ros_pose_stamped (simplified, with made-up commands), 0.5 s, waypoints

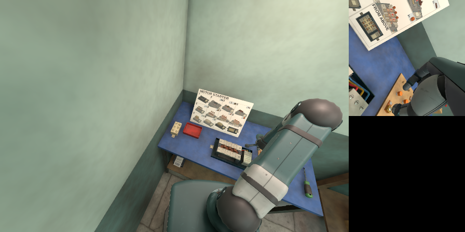R 466 -353 135, -8 -32 -94, 95 -30 2, 19, tips 15 23 125, 16 71 126, 6 44 74. Base. Camera 15 180 956, 62 6 -78, 9 -100 0
pose: {position: {x: 0.4663, y: -0.3531, z: 0.1352}, orientation: {x: 0.796, y: 0.582, z: -0.130, w: 0.105}}
gripper: {position: 0.0188}
thumb: {thumb_x: 0.0152, thumb_y: 0.0233, thumb_z: 0.1247}
index: {index_x: 0.0157, index_y: 0.0706, index_z: 0.1256}
middle: {middle_x: 0.0064, middle_y: 0.0437, middle_z: 0.0739}
base: {forward: 0.0000, left: 0.0000, turn_left: 0.000}

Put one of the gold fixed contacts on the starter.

pose: {position: {x: 0.4701, y: -0.4289, z: 0.0731}, orientation: {x: 0.800, y: 0.566, z: -0.152, w: 0.128}}
gripper: {position: 0.0085}
thumb: {thumb_x: 0.0153, thumb_y: 0.0312, thumb_z: 0.1235}
index: {index_x: 0.0163, index_y: 0.0609, index_z: 0.1239}
middle: {middle_x: 0.0064, middle_y: 0.0442, middle_z: 0.0747}
base: {forward: 0.0000, left: 0.0000, turn_left: 0.001}
